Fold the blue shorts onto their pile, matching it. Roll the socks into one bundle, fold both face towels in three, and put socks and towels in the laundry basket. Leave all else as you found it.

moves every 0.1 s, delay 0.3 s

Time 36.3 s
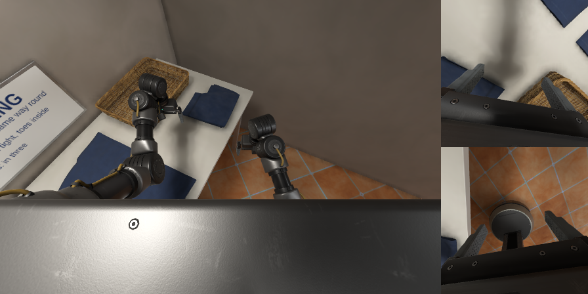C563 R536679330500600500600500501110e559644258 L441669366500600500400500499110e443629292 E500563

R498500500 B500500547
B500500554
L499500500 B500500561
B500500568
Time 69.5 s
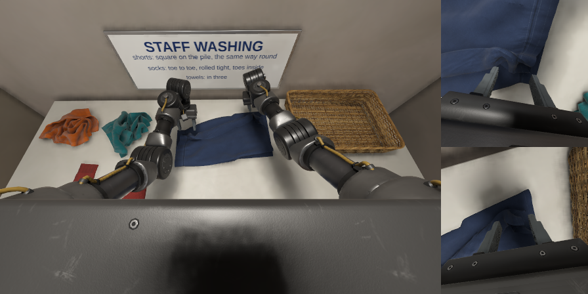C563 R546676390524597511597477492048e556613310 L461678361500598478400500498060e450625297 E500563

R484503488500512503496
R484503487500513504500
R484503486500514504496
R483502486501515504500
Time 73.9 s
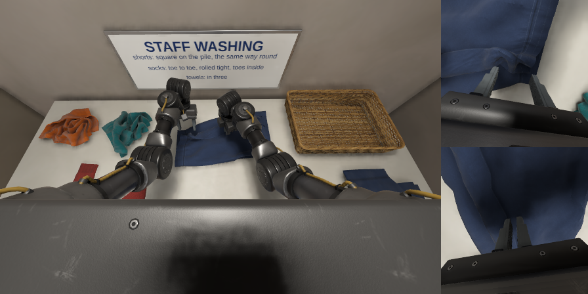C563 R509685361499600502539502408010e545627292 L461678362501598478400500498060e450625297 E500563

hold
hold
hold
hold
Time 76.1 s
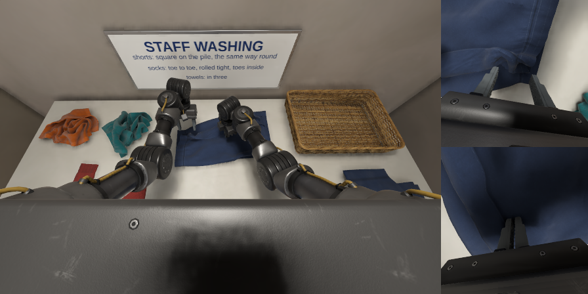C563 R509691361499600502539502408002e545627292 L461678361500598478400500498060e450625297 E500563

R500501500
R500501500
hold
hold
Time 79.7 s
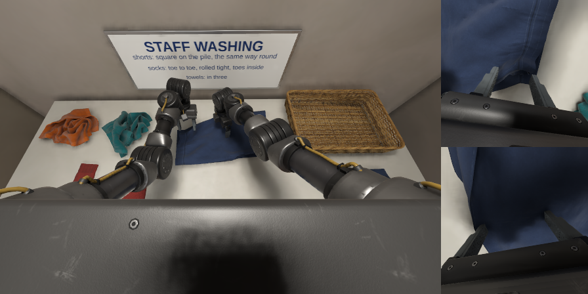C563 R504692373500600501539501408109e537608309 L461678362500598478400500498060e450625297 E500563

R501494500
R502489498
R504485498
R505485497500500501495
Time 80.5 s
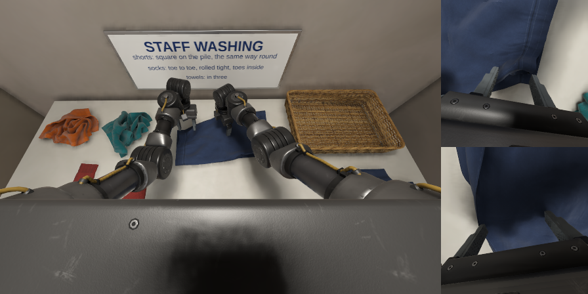C563 R506685373499600501538502408105e541615304 L461678362500598478400500498060e450625297 E500563

R531494501500512500500
R533494501500512500494
R534494501499513500500
R533494500499512500495
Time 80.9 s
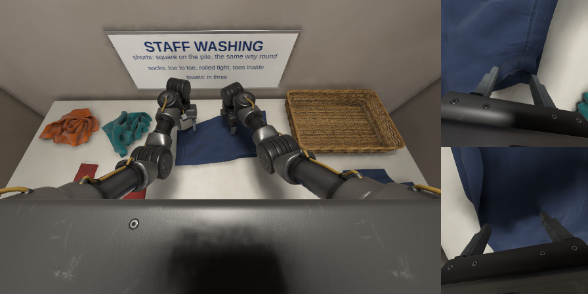C563 R515683373499600502527502404094e545620301 L461678361501598478400500498060e450625297 E500563

R531494500499512500500
R529495500500511500494
R525495501500509500500
R521497500500507500500
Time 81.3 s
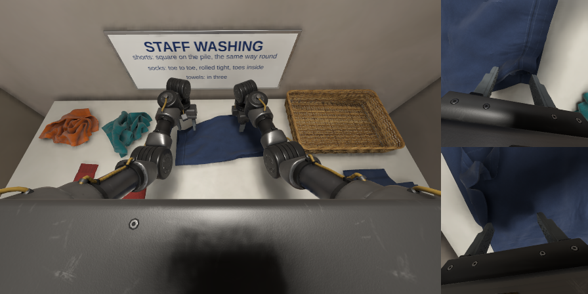C563 R528681373499600501510501401083e551623299 L461678361501598478400500498060e450625297 E500563

R512498500500504500500
hold
R500499500500501499500
R500500500
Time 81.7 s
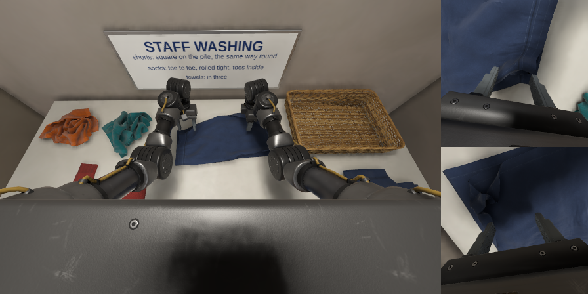C563 R536680374499600501500501400077e554625297 L461678361500598478400500498060e450625297 E500563

hold
hold
R502501501500504500486
R504503503500509500471
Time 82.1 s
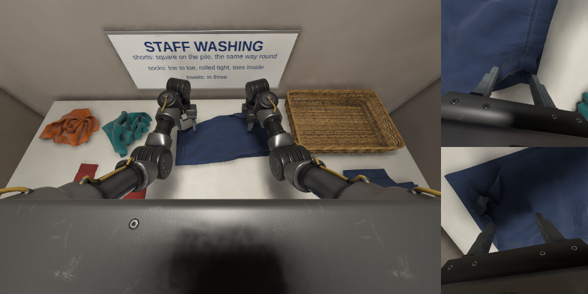C563 R536680374500600501499501400077e555625298 L461678361500598478400500498060e450625297 E500563

R506505504500513500500
R507506504500516500468
R508506505500518500500
R508506506500519500482
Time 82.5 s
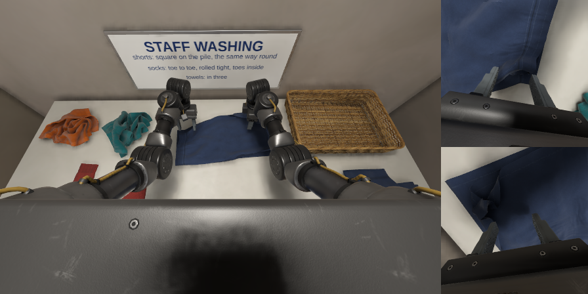C563 R538681375500600501490501401051e555624298 L461678361500598478400500498060e450625297 E500563

R508506506500519500500
R507506505501518500487
R506505504501515500500
R505505503500512499500
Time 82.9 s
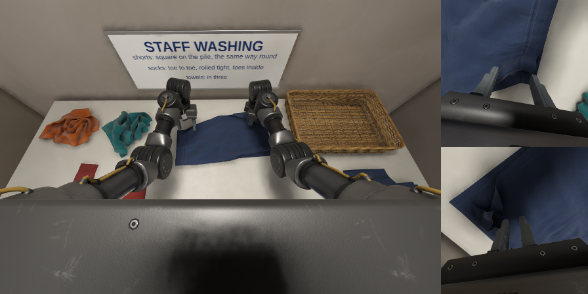C563 R541683377500600500466500406019e555623300 L461678361500598478400500498060e450625297 E500563

R503507502500507499500
R501511501500503500500
R500513500
R500513500
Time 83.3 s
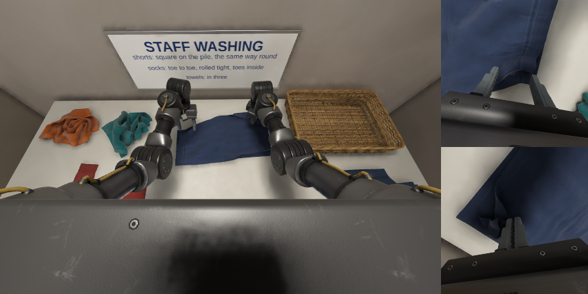C563 R543685378501600501450501413003e555622302 L461678361500598478400500498060e450625297 E500563

R500509499
hold
R500500500
hold
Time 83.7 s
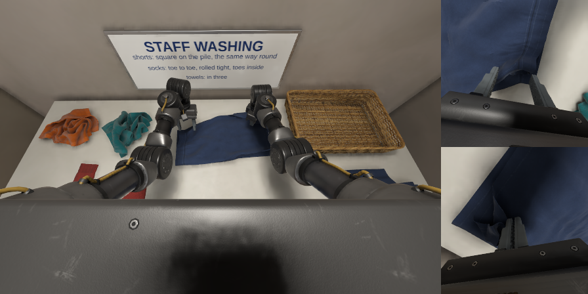C563 R543690378500600501450501413003e555621302 L461678361500598478400500498060e450625297 E500563

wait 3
R500501500
hold
R500502500
R500502500
R500502499
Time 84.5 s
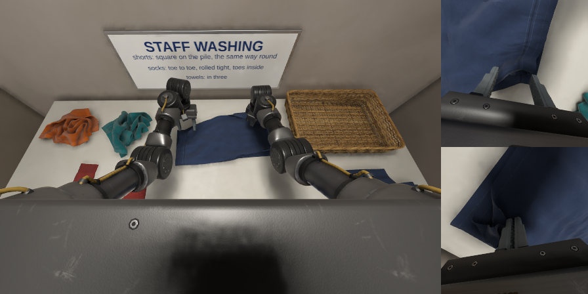C563 R543690378500600501450501413003e555621302 L461678361500598478400500498060e450625297 E500563

R500502499
R500503499
hold
R500502500
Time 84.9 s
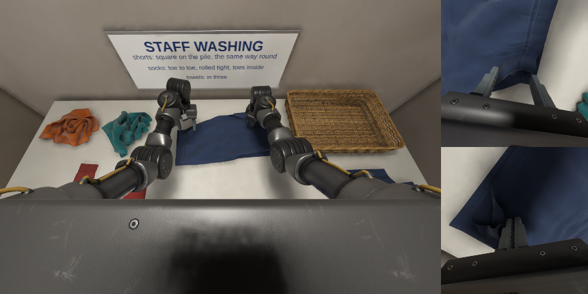C563 R543691378500600501450501413003e555621302 L461678361500598478400500498060e450625297 E500563

hold
hold
R500502500500500500509
R501501502
R502501503500500500518
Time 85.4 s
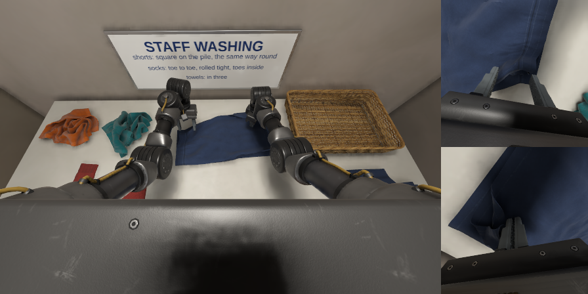C563 R543692378500600501450501413003e555621303 L461678362500598478400500498060e450625297 E500563

R503501504
R503502505500500500509
R504501506
R504501505500500500509
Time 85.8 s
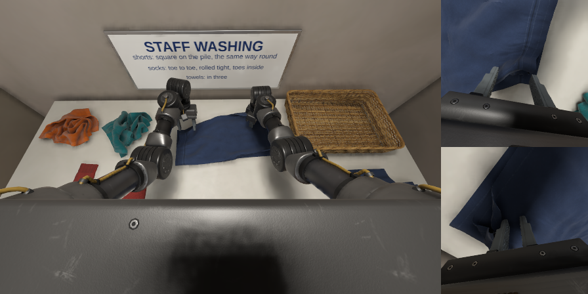C563 R543692379500600501450501413021e555620304 L461678362500598478400500498060e450625297 E500563

R504501505
R503501505500500500509
R504501506
R504501505500500500510
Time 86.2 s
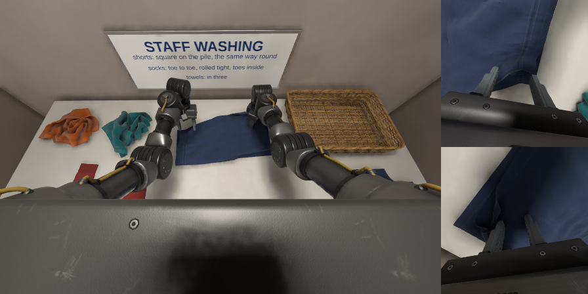C563 R544692381500600501450501413039e555618306 L461678362500598478400500498060e450625297 E500563

R504501505
R504501505500501500509
R504501506
R504501505500500500509
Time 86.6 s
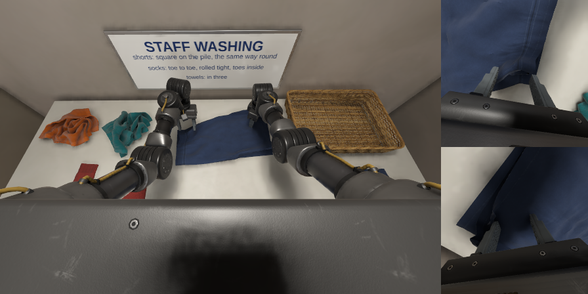C563 R545692383500600501451501413057e555615308 L461678362501598478400500498060e450625297 E500563

R504500506
R504501505500500500509
R504501505
R503501505500500500509
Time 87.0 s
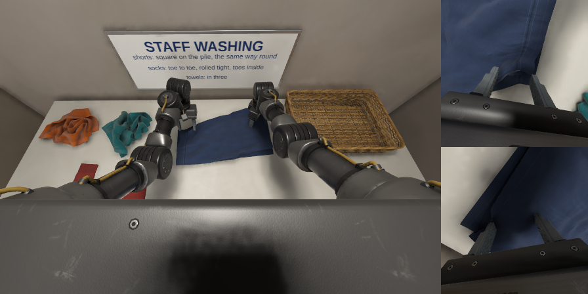C563 R546691385500600501450501413074e556612311 L461678362500598478400500498060e450625297 E500563

R503501505
R503500505500500500509
R504501505
R503501505500500500510
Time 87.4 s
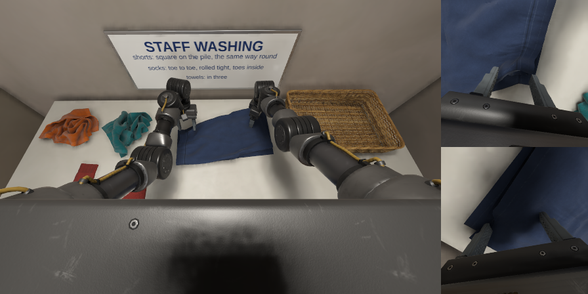C563 R548691387500600501450501413092e556608315 L461678362500598478400500498060e450625297 E500563

R503500504
hold
hold
hold
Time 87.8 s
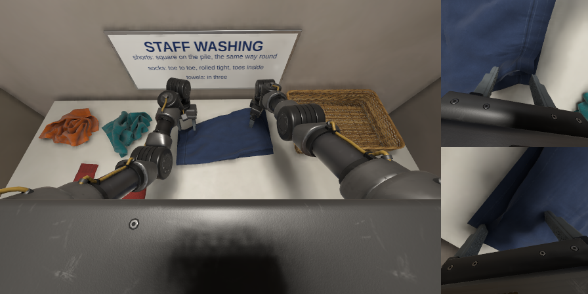C563 R549691389500600501450501413110e557599320 L461678362500598478400500498060e450625297 E500563

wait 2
R500494501e503520487
R500487499e504533479
R500483497 L503500498501500500500
R500481496 L506500497502500500500
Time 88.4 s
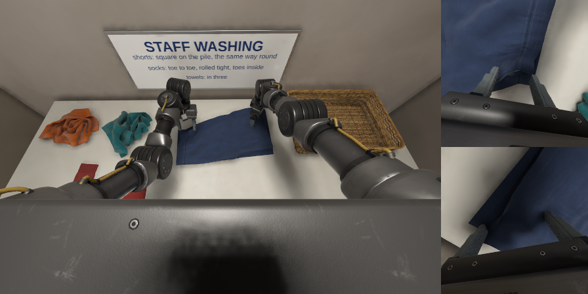C563 R549691389500600501450501413110e557601319 L461678361500598478400500498060e450625297 E500563

R498487497501497499500 L508501495503500500500
R496494498501494499496 L508501496504499500500
R494499500500491499500 L509502495504499500500
R494499501500489499500 L510501495504499500500
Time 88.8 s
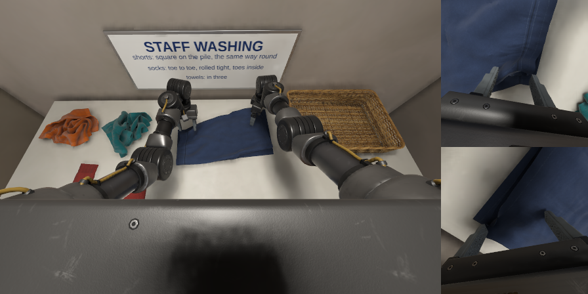C563 R549685388500600501450501413110e558611312 L462678361500598480400500498060e450626295 E500563

R493500500501488498500 L511501495504500500500
R492500499501487498496 L512501494505500501503
R492500499501486498500 L513502494505500501500
R491499500501485498500 L513502493505499500500
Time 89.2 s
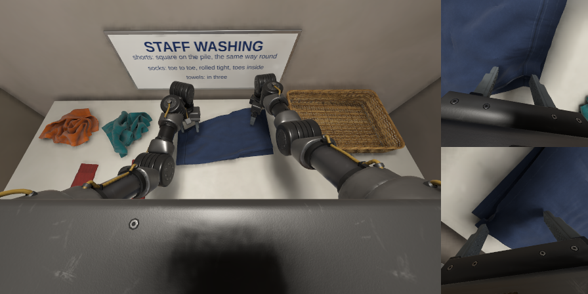C563 R547684388502600502461502408106e558611312 L466678359500599485400500497060e452629291 E500563

R491500500502485498500 L513502494506499500500
R490500500502484498496 L514502493506499500500
R490500499501484498500 L515501492506499500500
R489499499501483498500 L515501491506499500500
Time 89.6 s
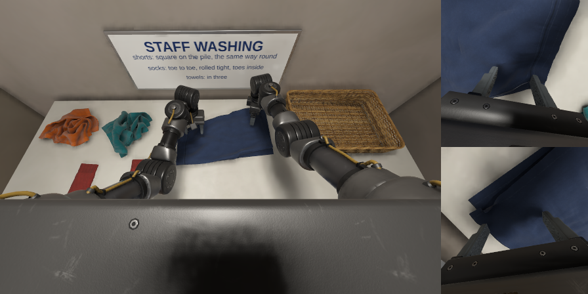C563 R544684388504600504480505402102e557612311 L471679357500600492400499496063e453632286 E500563

R489499499501482498500 L516502492506499500500
R489500499502481498496 L516502492506500500500
R489499500502481498500 L516502492506500500500
R488499500502480497500 L516502492507499501503
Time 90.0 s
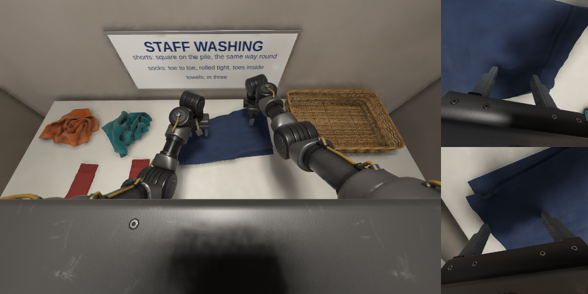C563 R540684388506600507502507400098e556613310 L477679354499600500400499495063e453635280 E500563

R487499500501480497500 L516502492507499501500
R487500500501480497496 L517502491507499500500
R487499500501480498500 L517502491507499500500
R487499500502479497500 L517501492507499500500
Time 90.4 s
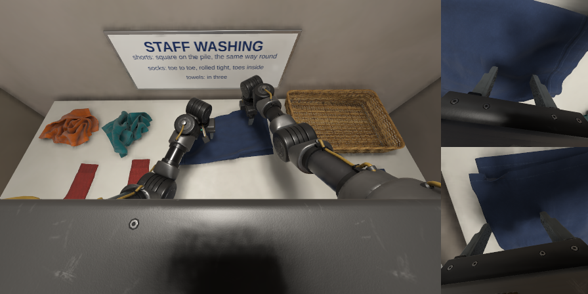C563 R535684387507599511528509404094e556614309 L483680351498600509400499494066e451637276 E500563

R487499500502479497500 L517501492507500500500
R487500500502479497496e501498502 L517501491507500500500
R487499500501480498500e501497503 L516502491507499500500
R487500500501480498500e500496503 L517502492507499500500
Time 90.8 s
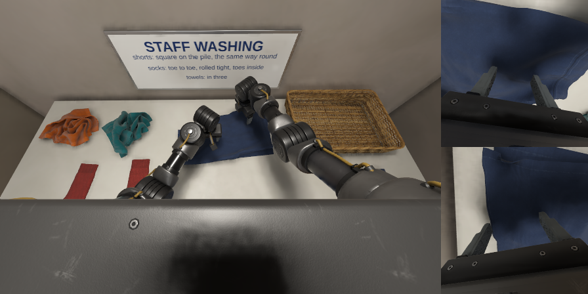C563 R530684387507599515553509416090e555614309 L489681348498598518400499493066e448639274 E500563

R487500499501480498500e499498501 L517502492506499500500
R488500499502480497496e500498501 L517501492506500500500
R488499499502480497500 L516501492506499500500
R488499500502481497500 L515500492507499500503
